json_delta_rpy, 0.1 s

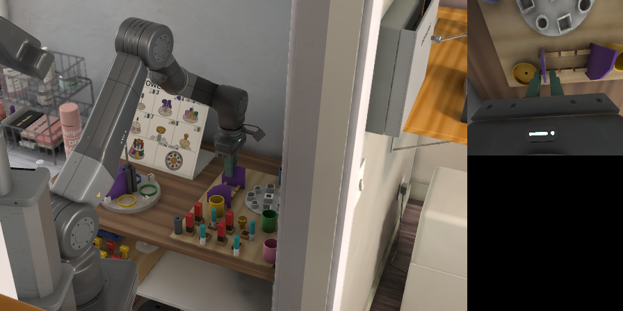R 550 -317 61, 0 0 -100, -95 32 0, 16. Base. Camera -1002 -455 1126, 84 7 -55, 9 -100 1

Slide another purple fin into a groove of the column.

{"arm": {"grip": 0.00}}
